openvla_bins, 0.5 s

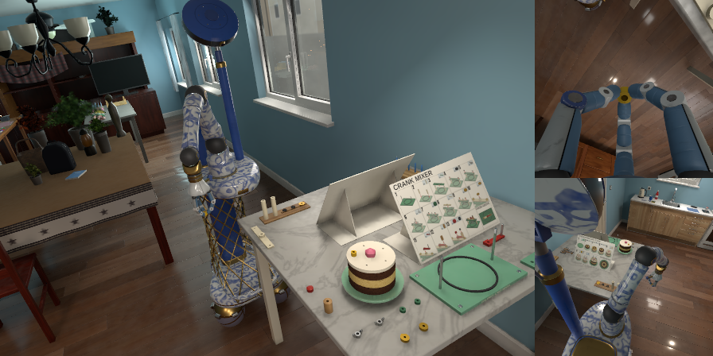R -265 141 1481, 16 90 41, 58 25 -78, 13, tips 0 -14 146, 13 7 146, -12 8 146. Base. Camera 876, -16 -90 -41

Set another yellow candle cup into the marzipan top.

128 128 128 128 128 128 0 128 128 127 128 129 128 128 128 128 147 78 156
